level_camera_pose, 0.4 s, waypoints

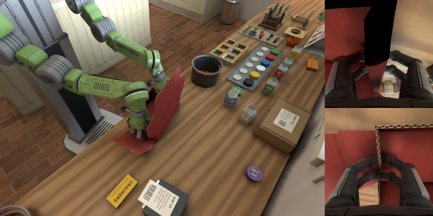R -92 699 435, 0 100 0, 47 0 88, 0, tips 19 -2 140, 18 12 144, -18 7 130, -18 -7 130. L 43 703 620, 38 91 -19, 47 -1 88, 6, tips 19 10 126, 18 -12 126, -18 -12 127, -18 9 128. Base. Camera 727, 0 77 64, 100 0 0
R477675359500600500547500588000t500500500i500500500m500500500r500500500 L511676405538591481547499588006t500500500i500500500m500500500r500500500 B500500500

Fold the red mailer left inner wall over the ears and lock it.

R477675359499600499547501588000t500509494i500491498m500490494r500510494 L511677405538591481546500589000t500493496i500511492m500520487r500481487
